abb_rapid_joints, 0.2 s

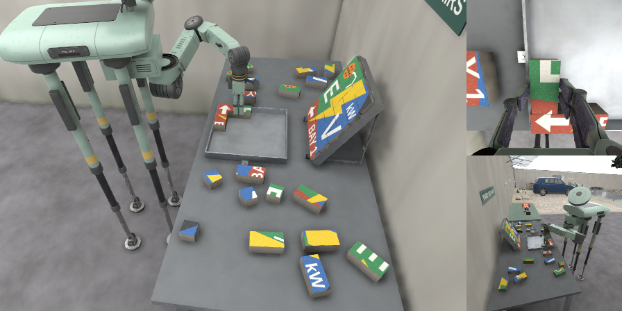R joints -70 104 74 138 69 90 -55, 533 -11 54, 0 0 -100, -26 -97 0, 55. Torso joints 572. Base. Camera 373 -1123 858, 8 70 -71, 99 -13 -2
MoveAbsJ [-70.3,103.7,73.9,137.9,69.1,90.1,-54.8], vmax, fine, tool0;
g_MoveTo 54.8;
Set_torso [571.8];
Set_base [0.0,0.0,0.0];

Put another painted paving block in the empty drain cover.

MoveAbsJ [-70.3,103.7,73.9,137.8,69.0,90.2,-54.9], vmax, fine, tool0;
g_MoveTo 65.9;
